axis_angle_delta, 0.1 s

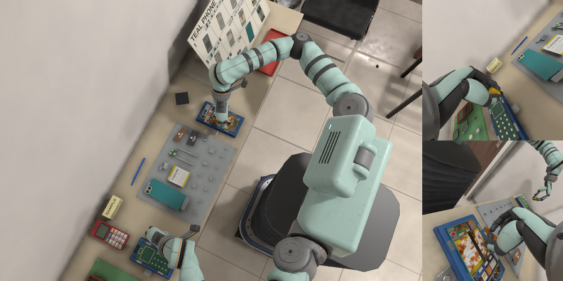R 460 -108 50, -1 4 -100, -35 94 4, 0, tips 15 30 91, 16 46 91, 5 37 55. L 464 340 120, 0 0 -100, -100 -1 0, 5, tips 12 -30 104, 20 -48 105, 5 -48 105. Base. Camera 302 305 1257, 13 -26 -96, -90 -44 0

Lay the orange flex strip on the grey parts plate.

right position: 0.8 4.5 0.1; rotation: 0.06 0.00 -1.00 8.0; gripper: 0.0; thumb: 0.0 0.3 -0.1; index: 0.0 -0.3 -0.2; middle: 0.0 0.0 0.0
left position: 0.0 0.0 0.0; gripper: 0.0; thumb: 0.3 -1.9 -0.8; index: -0.3 1.3 -0.5; middle: 0.0 0.7 -0.3
base: 0.0 0.0 0.0
